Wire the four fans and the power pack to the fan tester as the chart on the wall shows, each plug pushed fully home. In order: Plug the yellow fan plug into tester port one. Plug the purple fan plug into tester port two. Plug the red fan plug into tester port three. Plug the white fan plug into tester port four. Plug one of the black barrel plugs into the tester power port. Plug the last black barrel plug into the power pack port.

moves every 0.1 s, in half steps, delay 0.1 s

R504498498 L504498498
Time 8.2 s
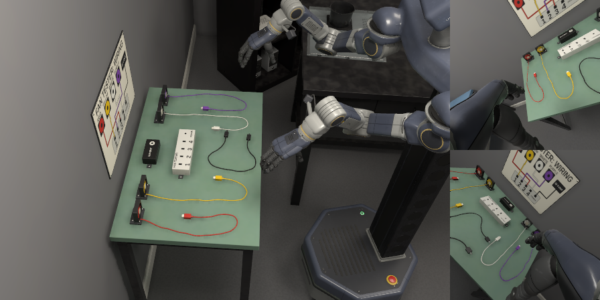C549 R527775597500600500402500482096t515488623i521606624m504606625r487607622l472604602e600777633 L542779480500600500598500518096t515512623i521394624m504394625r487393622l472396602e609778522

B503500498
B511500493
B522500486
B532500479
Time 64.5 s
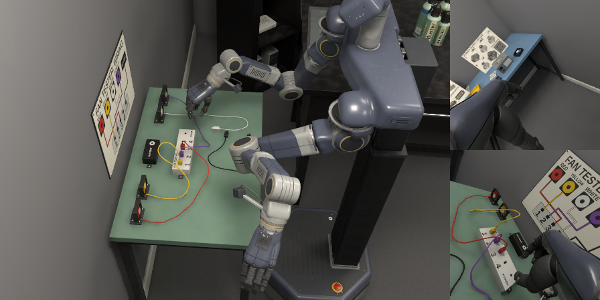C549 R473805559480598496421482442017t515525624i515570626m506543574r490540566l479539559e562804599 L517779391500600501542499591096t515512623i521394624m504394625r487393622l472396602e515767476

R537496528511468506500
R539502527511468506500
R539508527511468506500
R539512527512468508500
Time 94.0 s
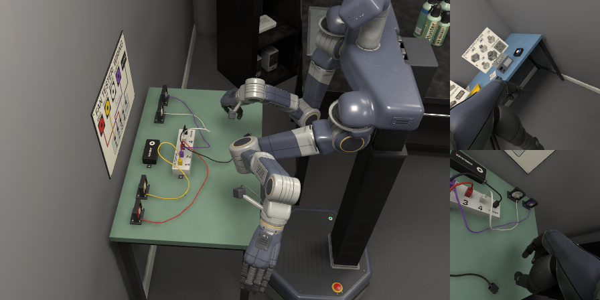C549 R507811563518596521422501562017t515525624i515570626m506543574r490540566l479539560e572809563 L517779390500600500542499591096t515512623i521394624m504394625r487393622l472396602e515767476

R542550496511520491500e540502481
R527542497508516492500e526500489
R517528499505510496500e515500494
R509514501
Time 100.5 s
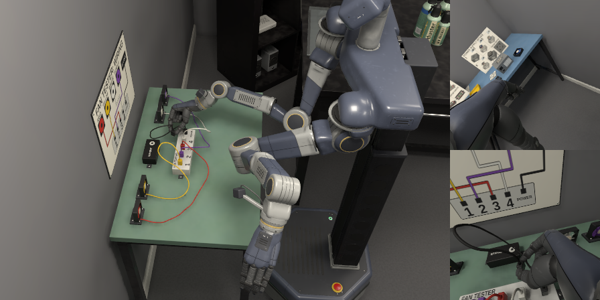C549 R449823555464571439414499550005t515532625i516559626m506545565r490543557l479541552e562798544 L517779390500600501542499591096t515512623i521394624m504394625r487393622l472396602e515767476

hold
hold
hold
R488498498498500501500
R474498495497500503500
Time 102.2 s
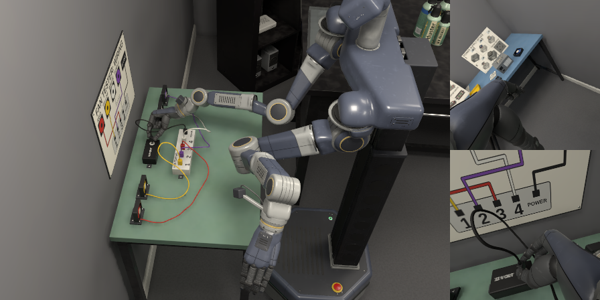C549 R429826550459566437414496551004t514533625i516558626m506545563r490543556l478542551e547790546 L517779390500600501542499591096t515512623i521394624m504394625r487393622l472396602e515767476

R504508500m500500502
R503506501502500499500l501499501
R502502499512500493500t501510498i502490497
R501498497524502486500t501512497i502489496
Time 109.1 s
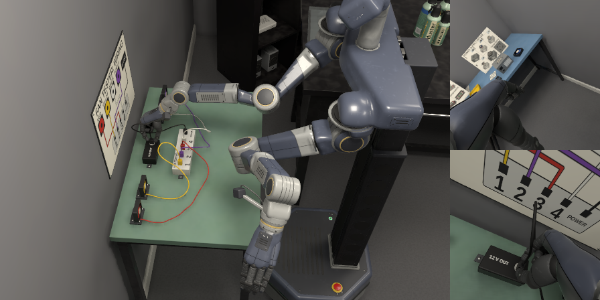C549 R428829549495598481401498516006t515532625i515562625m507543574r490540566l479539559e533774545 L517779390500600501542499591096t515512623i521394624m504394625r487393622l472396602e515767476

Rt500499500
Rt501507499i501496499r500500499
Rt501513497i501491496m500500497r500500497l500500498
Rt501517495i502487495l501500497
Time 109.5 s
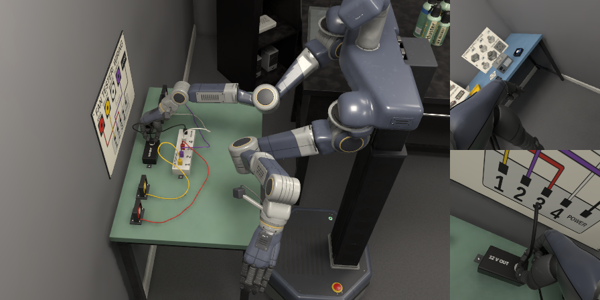C549 R428829549495598481401498516005t515532624i516560625m507543574r490540566l479539559e533774545 L517779390500600501542499591096t515512623i521394624m504394625r487393622l472396602e515767476

Ri502487495m500500497r500500497
Rm500500497r500500497l501501498
Rm500500497r500500497l500500498
Rm500500497r500500497l500500498
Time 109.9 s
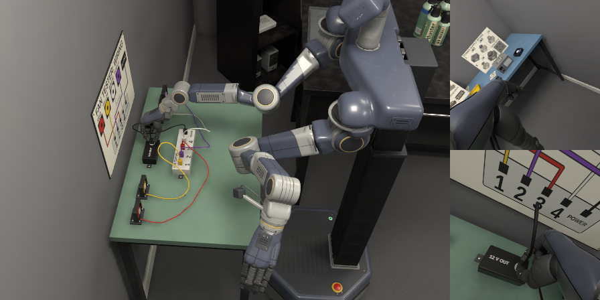C549 R428829549495598481401498516003t515533624i516559625m507543569r490540561l479540555e533774545 L517779390500600501542499591096t515512623i521394624m504394625r487393622l472396602e515767476

hold
Rm500500497r500501497l500501498
hold
Rm500500497r500501498l500501498
hold
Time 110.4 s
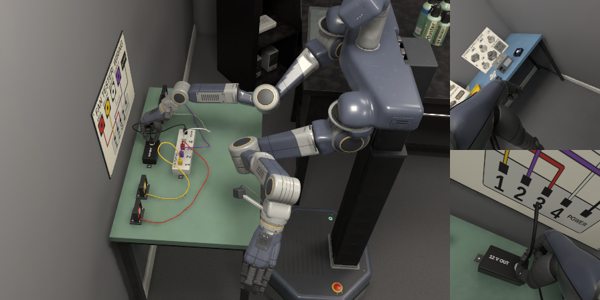C549 R428829549495598481401498516003t515533624i516559625m507544566r490541558l479541553e533774545 L517779390500600501542499591096t515512623i521394624m504394625r487393622l472396602e515767476

Rt502519494i503483494m500501498r499501499l500501499
R503500501t503530487i505473487
R503504501t505537481i507466481r500501499
R504508500501500502500t505538481r500501499
R504510500502500504500i507466481
R504514500t505537481m499500499l500500499
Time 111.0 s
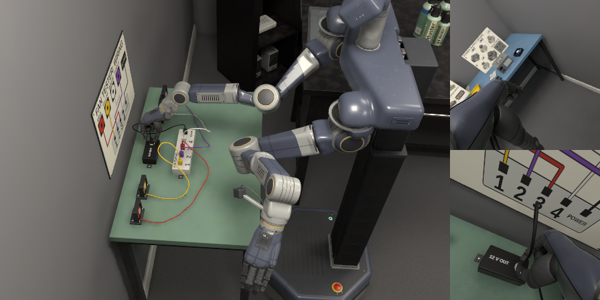C549 R428829549494598481401497517002t515535624i516559625m507545564r490542557l478542552e534774545 L518779390500600501542499591096t515512623i521394624m504394625r487393622l472396602e515767476

R503518501i507465480
R503520503500500500500
R505522502501500502500
R504526500
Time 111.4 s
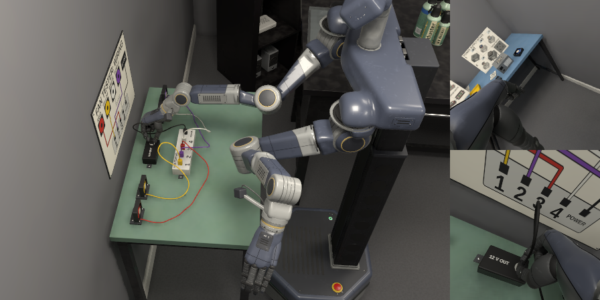C549 R428829549492598482402495517002t515535624i516559625m506545563r490543556l478542551e534775545 L518779390500600501542499591096t515512623i521394624m504394625r487393622l472396602e515767476

R504528500
R504530500500498500500
R505530502501498502500
hold
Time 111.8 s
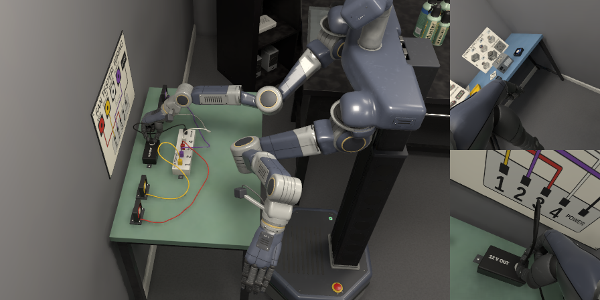C549 R428829549489598482402492517002t515535624i516559625m506545563r490543556l478542551e536776544 L518779390500600501542499591096t515512623i521394624m504394625r487393622l472396602e515767476

R504530500
hold
hold
R504518500t503532485i505470485
R503508501t503527489i505475489
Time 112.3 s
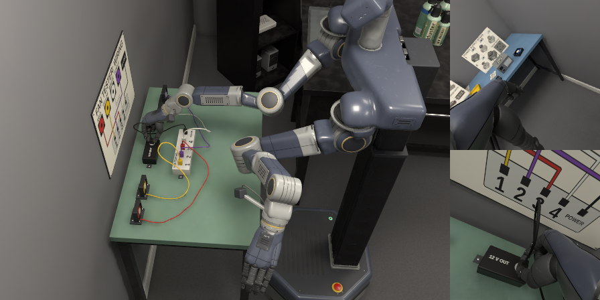C549 R428829549489598482402492517002t516535624i516559625m506545563r490543556l478542551e536777544 L518779390500600501542499591096t515512623i521394624m504394625r487393622l472396602e515767476

R502504499t502523491i503477491
R503500501t502522492i504479492
R503500501t501515495i501486495m500500502r500500502l500499501
Rt500501499i495497498m500499507r500499504l501498505
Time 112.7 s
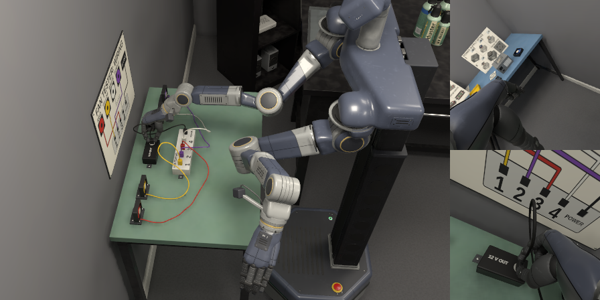C549 R428829549490598482402493516002t514535624i522558626m506545563r490543556l478542551e536776544 L517779391500600501542499591096t515512623i521394624m504394625r487393622l472396602e515767476

Rt502491500i496508499m500500508r500499506l500499506
Rt503490501i498510500m500499508r500499504l501499507
Rt502491500i497511500m500500505
Rt500496500i498505500r500500502l501499503
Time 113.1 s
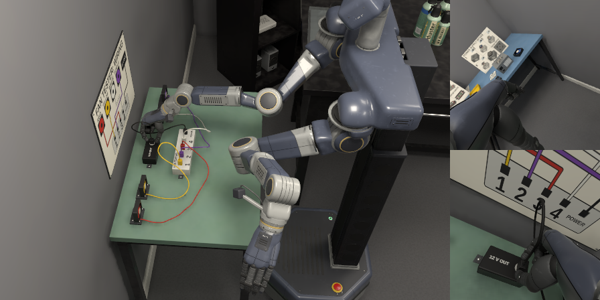C549 R428829549490598482402493516014t515526624i516567625m506543572r490541562l478540558e536776544 L517779390500600501542499591096t515512623i521394624m504394625r487393622l472396602e515767476

Ri499501500m500500502r500500502
R505496502t500501500i500499500m500500501r500500502
R511484511r500500502e501494493
R518468523e505494487
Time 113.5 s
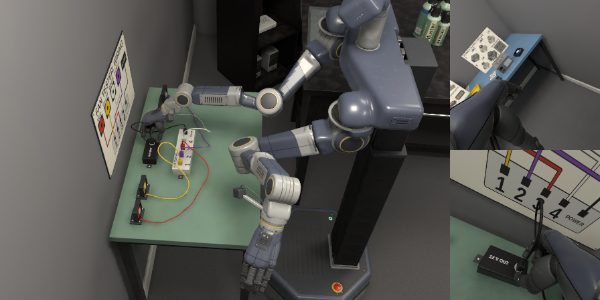C549 R428828549490598482402493516018t515524624i515570625m506543574r490541564l479539560e536777543 L517779390500600501542499591096t515512623i521394624m504394625r487393622l472396602e515767476

R526446532r500499501e508496484
R534432536498502501500r500499501e509494481
R536428535487510501500
R535432533479516502500
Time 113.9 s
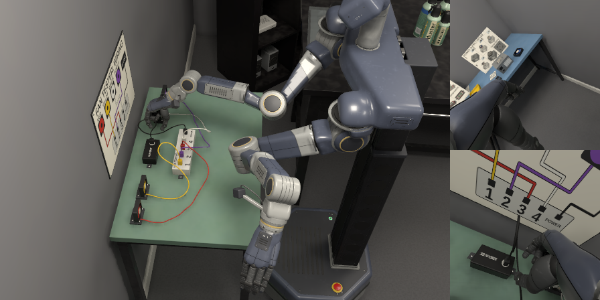C549 R434816556489597481402492518017t515525624i515569625m506543574r490540566l479539560e539776539 L517779390500600501542499591096t515512623i521394624m504394625r487393622l472396602e515767476

R539440536476518504500
R547448539475520502500
R553458543475520502500
R556466546476520504500
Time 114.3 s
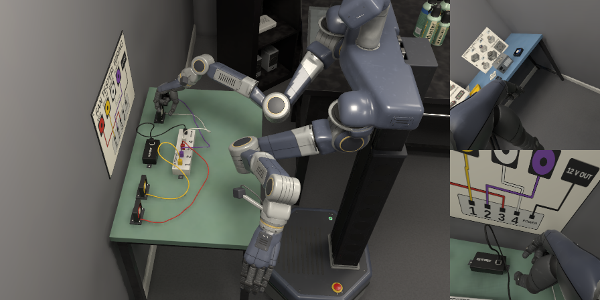C549 R443803563482592465406495534017t515525624i515569625m506543574r490540566l479539560e542775535 L517779390500600501542499591096t515512623i521394624m504394625r487393622l472396602e515767476

R553478545477516503500e504496490
R547486539481514501500
R533492527486510502500
R523496519489506500500
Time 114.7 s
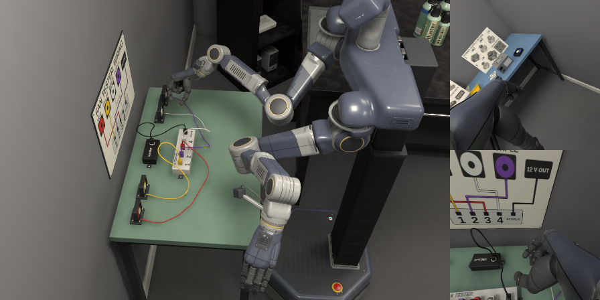C549 R453798571475585454411498545017t515525624i515569625m506543574r490540566l479539560e544774532 L517779390500600501542499591096t515512623i521394624m504394625r487393622l472396602e515767476

R514498512496504500500
hold
hold
hold
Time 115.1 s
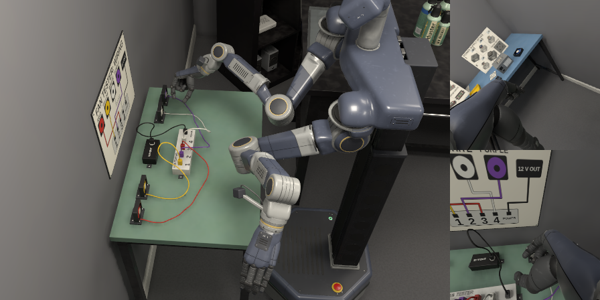C549 R455798573474584452412500548017t515525624i515569625m506543574r490540566l479539560e544775532 L517779390500600501542499591096t515512623i521394624m504394625r487393622l472396602e515767476

hold
hold
hold
hold
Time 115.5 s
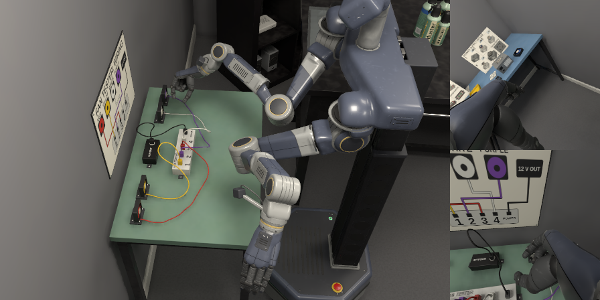C549 R455798573474584452412500548017t515525624i515569625m506543574r490540566l479539560e544775532 L517779390500600501542499591096t515512623i521394624m504394625r487393622l472396602e515767476

hold
hold
hold
hold
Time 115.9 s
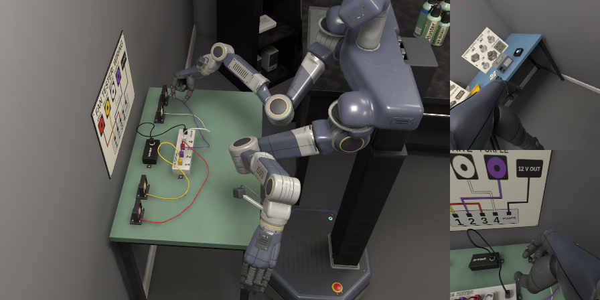C549 R455798573474584452412500548017t515525624i515569625m506543574r490540566l479539560e544775532 L517779390500600501542499591096t515512623i521394624m504394625r487393622l472396602e515767476

done
